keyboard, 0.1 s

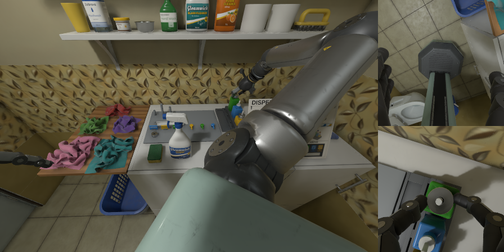R 310 402 740, -19 86 47, 91 -2 41, 32, tips 0 -27 145, 23 102 129, 0 23 146, -23 102 129. L -392 277 101, 0 100 0, 49 0 87, 126, tips 0 76 145, 23 -74 147, 0 -74 147, -23 -74 147. Base. Head -61 42. Camera 1409, 0 68 74, 100 0 0

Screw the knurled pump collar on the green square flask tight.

R> x17 thumb 0 2 -1 index 0 -1 1 middle 0 -2 -1 ring 0 -1 1
